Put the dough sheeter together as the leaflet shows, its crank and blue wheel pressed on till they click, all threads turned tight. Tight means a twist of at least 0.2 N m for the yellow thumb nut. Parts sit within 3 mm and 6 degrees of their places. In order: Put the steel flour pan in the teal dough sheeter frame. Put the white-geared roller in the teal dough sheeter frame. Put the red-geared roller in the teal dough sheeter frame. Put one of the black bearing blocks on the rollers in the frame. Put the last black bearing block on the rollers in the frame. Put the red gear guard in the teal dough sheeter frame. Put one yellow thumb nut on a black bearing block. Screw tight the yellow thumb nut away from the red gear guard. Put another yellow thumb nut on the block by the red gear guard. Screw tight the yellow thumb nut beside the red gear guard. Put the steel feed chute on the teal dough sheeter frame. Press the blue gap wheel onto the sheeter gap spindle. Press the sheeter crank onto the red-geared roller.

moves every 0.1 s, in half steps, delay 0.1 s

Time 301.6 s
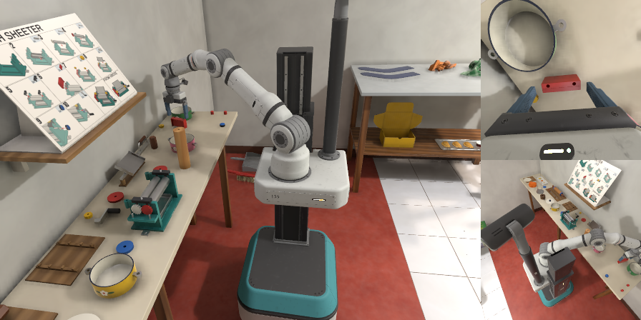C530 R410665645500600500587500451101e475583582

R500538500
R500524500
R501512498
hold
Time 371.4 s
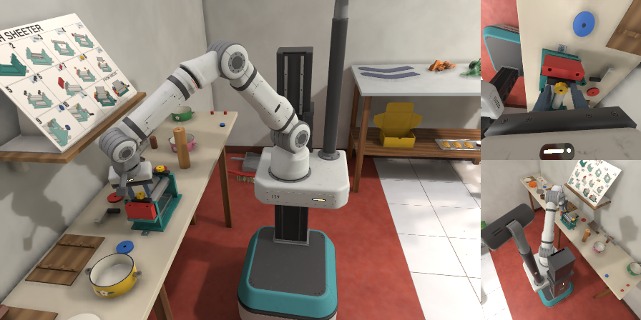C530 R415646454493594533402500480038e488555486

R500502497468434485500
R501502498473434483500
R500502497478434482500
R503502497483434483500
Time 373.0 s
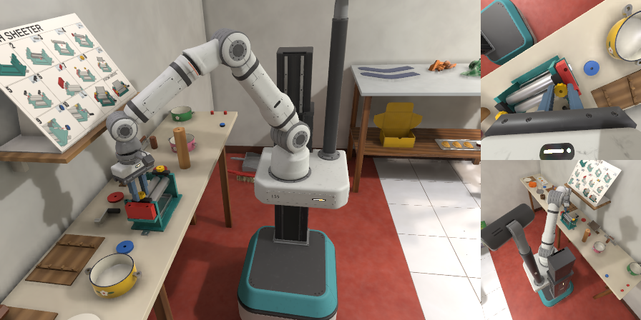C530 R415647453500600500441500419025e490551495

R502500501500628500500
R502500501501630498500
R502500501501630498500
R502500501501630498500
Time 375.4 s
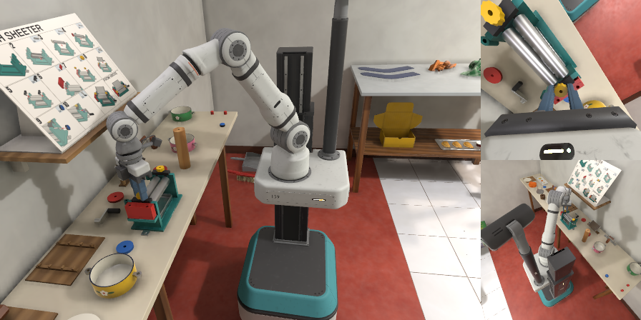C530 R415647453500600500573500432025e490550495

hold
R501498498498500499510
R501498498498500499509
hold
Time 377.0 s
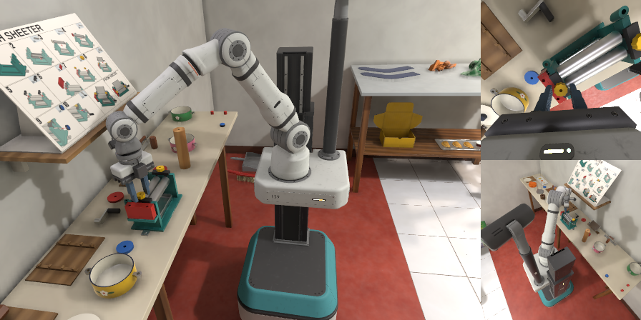C530 R415647453500600500552500585034e490551495

R502500501500370500500
R500498500498370499500
R500498500498370499500
R500500500498370499500
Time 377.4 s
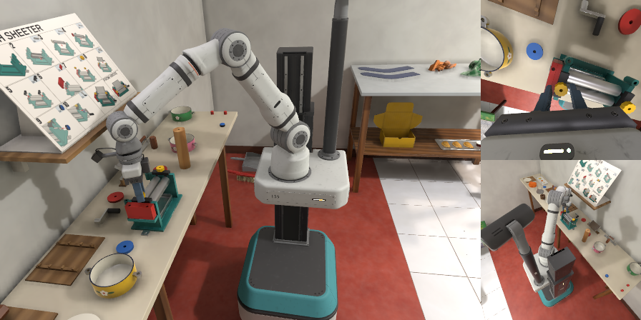C530 R415647453500600500466500594034e490551495

R500500500499372502500
R500500500499372502500
R500500500500370500500
R500500500500370500500
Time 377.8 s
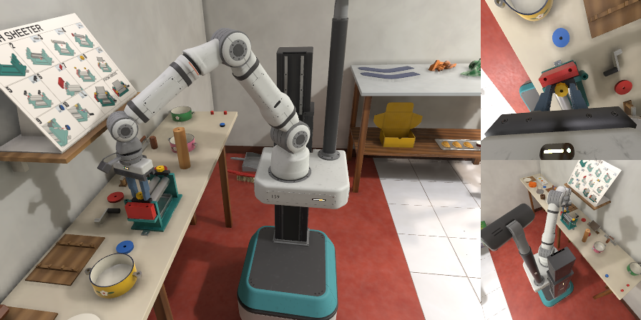C530 R415647453500600500403500523034e490550495

R500500500500370500500
R500500500500370500500
R500500500500370500500
R500500500498382499500
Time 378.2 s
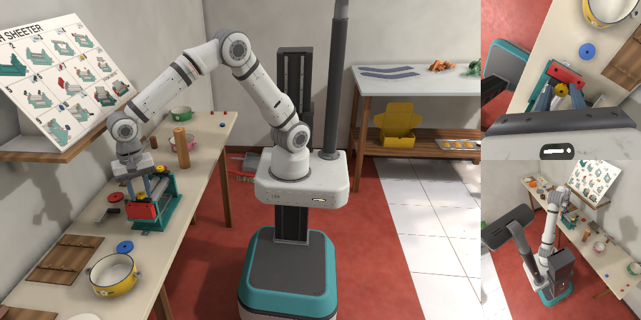C530 R415647453500600500415500447034e490550495

R502500501498426499500
R499498502500470500500
R500500500
hold
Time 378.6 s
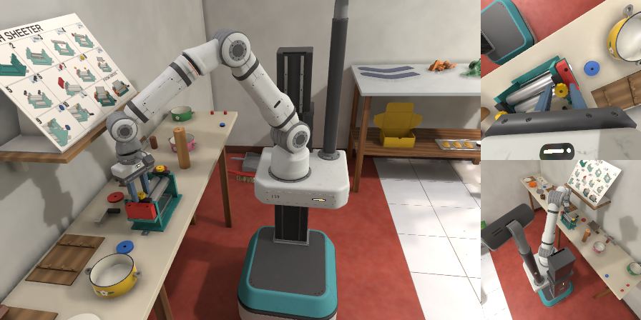C530 R415647453500600500446500416034e490551495

hold
hold
R500500500500500500485
hold
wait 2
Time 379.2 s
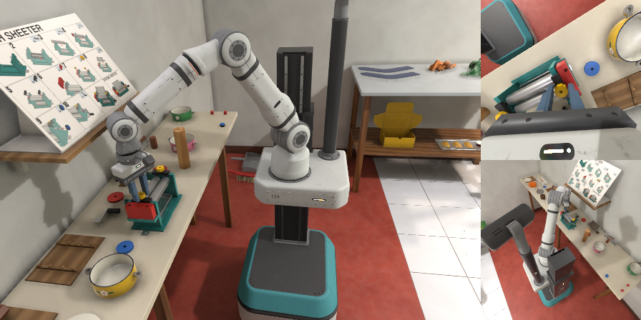C530 R415647453500600500446500416026e490551495

R500500500500512500500
R500500500500554500492
R500500500500600500500
R499500502500624500500
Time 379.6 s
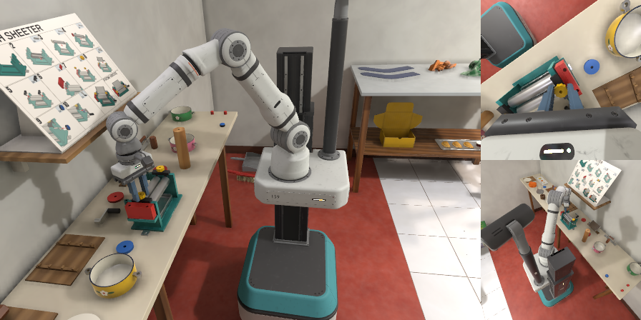C530 R415647453500600500435500424025e490551495

R500500503500628500500
R500500503502630501500
R502498501503630500500
R503498503501630498500
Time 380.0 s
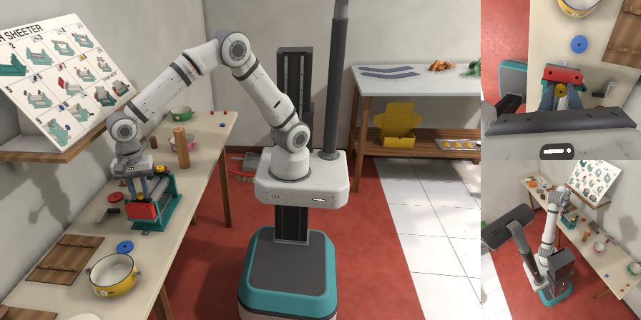C530 R415647453500600500400500500025e490551495

R503498503500630500500
R503498503501630498500
R504498501501628498500
R504498501501628498500
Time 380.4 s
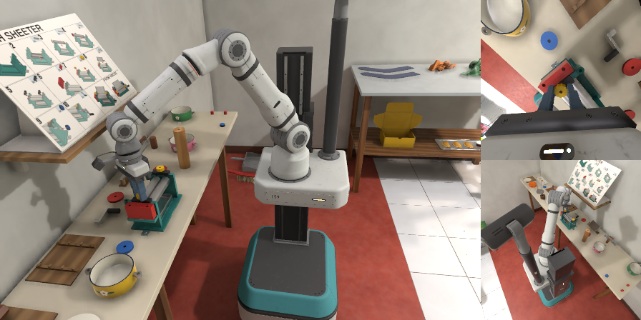C530 R415647453500600500437500578025e490551495

R504498501501630498500
R506498499501630498500
R506498499501630498500
R506498499501630498500
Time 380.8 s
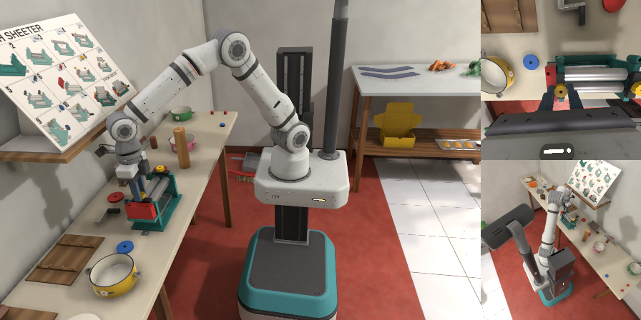C530 R414647453500600500521501598025e490551495

R504498498501630498500
R504498498501630498500
R504498498501628498500
R503498497501628498500
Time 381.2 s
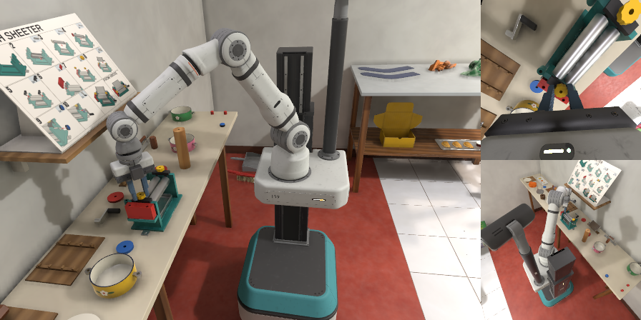C530 R415647454499600500589501545025e490550495

R503498497501630498500
R503498497501630498500
R503498497500618500500
R501498496500576500500
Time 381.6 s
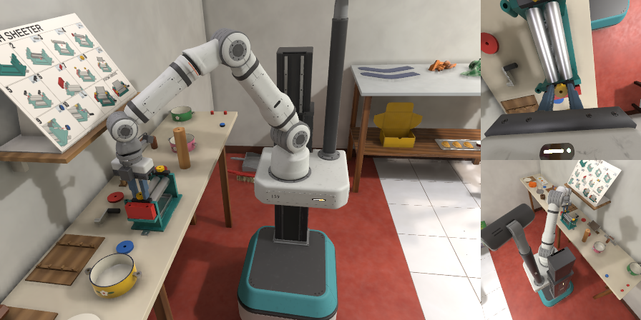C530 R415647454500600500591500459025e490551495

hold
R500498497
hold
R500500500500500500500
hold
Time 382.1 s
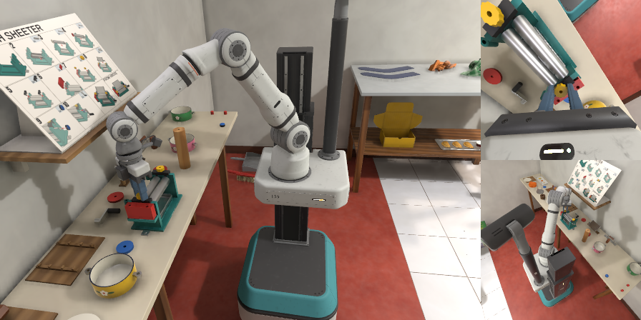C530 R415647454500600500572500431025e490551495

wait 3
R500500500500500500510
R500500500500500500509
hold
hold
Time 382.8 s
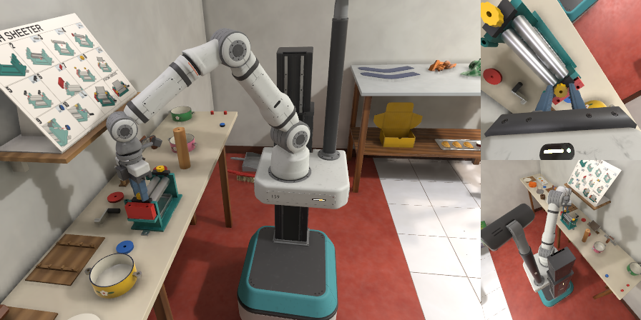C530 R415647454500600500572500431034e490551495

R500498500500476500500
R501498498500430500500
R500498497500390500500
R500498497498374499500
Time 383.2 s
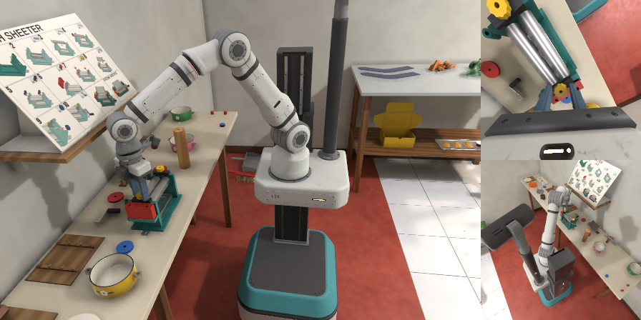C530 R415647453500600500589500455034e490551495

R500500500498372499500
R502500501497372500500
R500500500499370502500
R500498500500370500500
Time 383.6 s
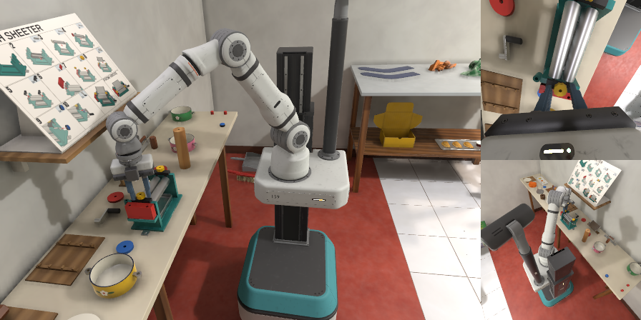C530 R415647453500600500595500530034e490551495

R500500500500370500500
R500500500498372499500
R500500500498372499500
R499500502500372500500
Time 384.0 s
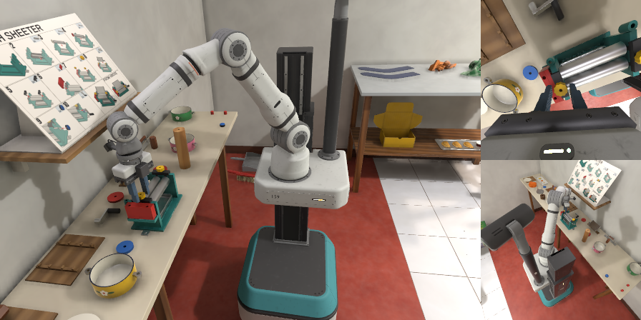C530 R415647453500600500526500596034e490551495

R500500500500370500500
R500500500500370500500
R500500500500372500500
R500500500500372500500
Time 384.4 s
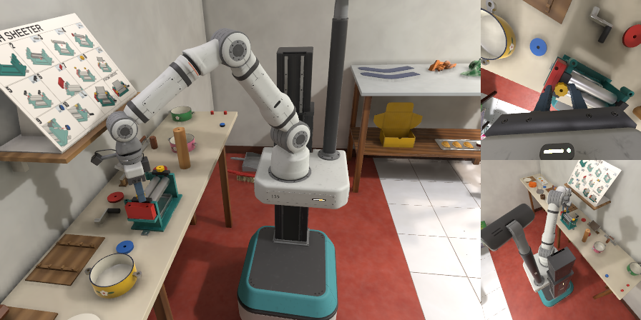C530 R415647453500600500442500581034e490551495

R500498500498370499500
R500500500498370499500
R500500500500372500500
R502500501499372502500
